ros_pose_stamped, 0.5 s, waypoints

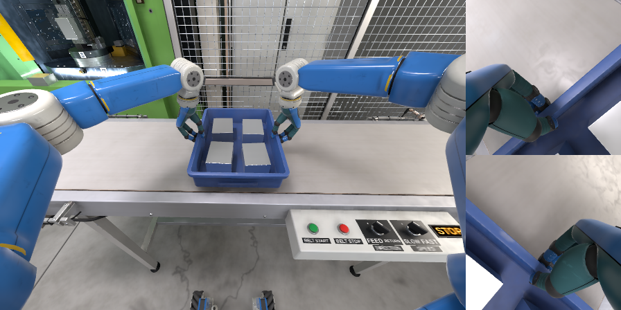R 642 -160 72, -1 50 -87, -2 -87 -50, 2, tips 15 40 123, 18 56 126, 4 57 126. L 646 121 72, -2 -49 -87, -1 -87 49, 2, tips 16 -39 124, 21 -56 127, 5 -56 126. Base. Head 0 43. Camera 150 -1 449, 72 0 -69, 0 -100 0
right_pose: {position: {x: 0.6425, y: -0.1604, z: 0.0717}, orientation: {x: -0.967, y: 0.007, z: 0.006, w: 0.256}}
right_gripper: {position: 0.0018}
right_thumb: {thumb_x: 0.0155, thumb_y: 0.0397, thumb_z: 0.1232}
right_index: {index_x: 0.0183, index_y: 0.0563, index_z: 0.1256}
right_middle: {middle_x: 0.0043, middle_y: 0.0565, middle_z: 0.1263}
left_pose: {position: {x: 0.6465, y: 0.1205, z: 0.0719}, orientation: {x: 0.967, y: -0.007, z: -0.010, w: 0.254}}
left_gripper: {position: 0.0017}
left_thumb: {thumb_x: 0.0160, thumb_y: -0.0394, thumb_z: 0.1237}
left_index: {index_x: 0.0214, index_y: -0.0560, index_z: 0.1267}
left_middle: {middle_x: 0.0053, middle_y: -0.0563, middle_z: 0.1260}
base: {forward: 0.0000, left: 0.0000, turn_left: 0.000}
head: {pan: -0.002, tilt: 0.750}

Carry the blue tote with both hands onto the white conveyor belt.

right_pose: {position: {x: 0.6385, y: -0.1644, z: 0.0717}, orientation: {x: -0.966, y: 0.013, z: -0.002, w: 0.257}}
right_gripper: {position: 0.0000}
right_thumb: {thumb_x: 0.0181, thumb_y: 0.0617, thumb_z: 0.1128}
right_index: {index_x: 0.0198, index_y: 0.0363, index_z: 0.1173}
right_middle: {middle_x: 0.0047, middle_y: 0.0455, middle_z: 0.1205}
left_pose: {position: {x: 0.6425, y: 0.1245, z: 0.0719}, orientation: {x: 0.966, y: -0.013, z: -0.004, w: 0.259}}
left_gripper: {position: 0.0000}
left_thumb: {thumb_x: 0.0183, thumb_y: -0.0643, thumb_z: 0.1121}
left_index: {index_x: 0.0193, index_y: -0.0322, index_z: 0.1168}
left_middle: {middle_x: 0.0051, middle_y: -0.0451, middle_z: 0.1206}
base: {forward: 0.0002, left: 0.0002, turn_left: 0.000}
